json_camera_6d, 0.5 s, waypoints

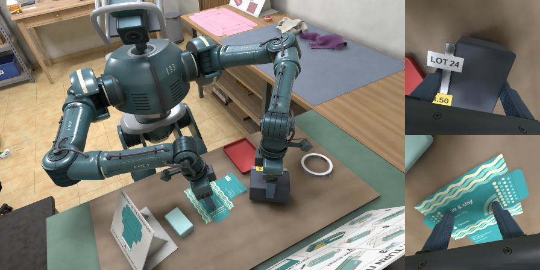R 18 184 802, 29 68 67, -22 -63 74, 60. L 195 134 771, 10 74 66, -17 67 -73, 80. Base. Camera 693, -9 -74 -66
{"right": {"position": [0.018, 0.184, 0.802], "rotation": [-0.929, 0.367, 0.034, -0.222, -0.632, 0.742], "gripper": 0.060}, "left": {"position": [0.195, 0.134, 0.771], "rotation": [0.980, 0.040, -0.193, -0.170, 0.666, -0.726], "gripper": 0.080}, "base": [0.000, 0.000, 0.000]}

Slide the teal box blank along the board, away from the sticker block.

{"right": {"position": [-0.048, 0.132, 0.873], "rotation": [-0.933, 0.357, 0.035, -0.216, -0.637, 0.740], "gripper": 0.060}, "left": {"position": [0.194, 0.130, 0.768], "rotation": [0.980, 0.040, -0.193, -0.170, 0.664, -0.728], "gripper": 0.070}, "base": [0.000, 0.000, 0.000]}
